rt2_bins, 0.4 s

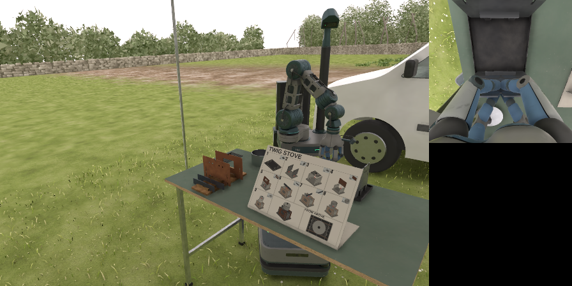R 387 109 903, 1 0 -100, 10 -100 0, 6, tips 0 -12 156, 12 0 156, 0 13 156, -13 0 156. Base. Camera 1747 -310 1479, -94 -12 -32, -11 99 -5

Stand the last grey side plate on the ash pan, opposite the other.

0 128 126 157 128 128 128 208 128 119 129 136 128 129 128 137 129 119 128 129 128 128 128
